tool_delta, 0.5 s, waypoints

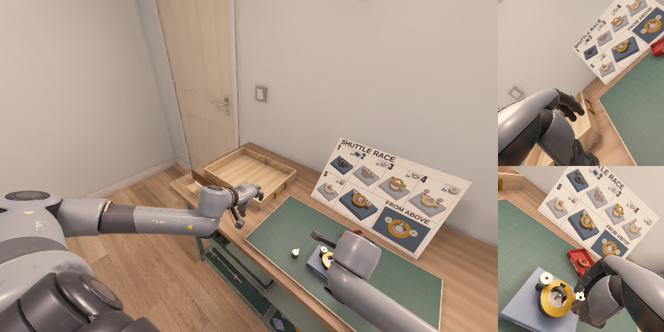R 290 564 296, 0 100 -1, 76 1 65, 10, tips 18 35 122, 25 61 123, 6 60 123, -14 43 56. L 8 515 484, 13 94 32, -64 33 -70, 69, tips 16 -4 124, 27 -89 125, 6 -89 125, -13 -40 67. Camera 1440, 0 57 82, 100 0 0

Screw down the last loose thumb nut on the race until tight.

R498502501500500487507t500497500i500504500m500504500r500500500 L502499500500500500501t500500500i500500500m500500500r500500500
